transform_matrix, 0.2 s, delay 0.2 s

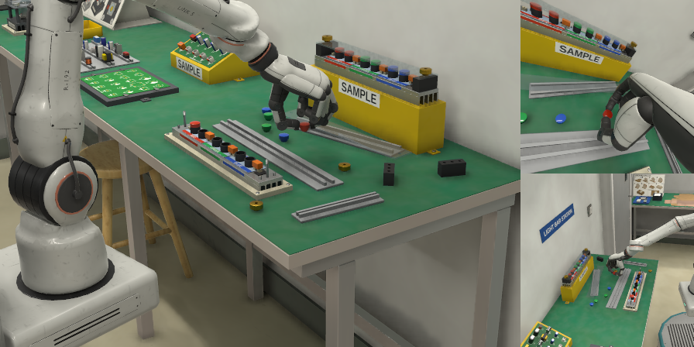R 652 -39 59, 13 7 -99, 75 -66 5, 7, tips 24 45 154, 26 84 157, 9 64 89, -15 61 79, -31 59 72. Base. Camera -604 -1176 688, 64 66 -39, 71 -71 -3
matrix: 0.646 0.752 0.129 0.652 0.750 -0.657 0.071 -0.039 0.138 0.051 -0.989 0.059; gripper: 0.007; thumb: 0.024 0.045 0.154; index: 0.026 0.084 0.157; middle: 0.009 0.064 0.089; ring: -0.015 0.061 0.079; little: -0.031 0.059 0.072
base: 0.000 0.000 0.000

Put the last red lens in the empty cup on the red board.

matrix: 0.567 0.817 0.108 0.596 0.812 -0.576 0.094 0.048 0.139 0.035 -0.990 0.068; gripper: 0.000; thumb: 0.025 0.051 0.152; index: 0.026 0.079 0.154; little: -0.030 0.058 0.073
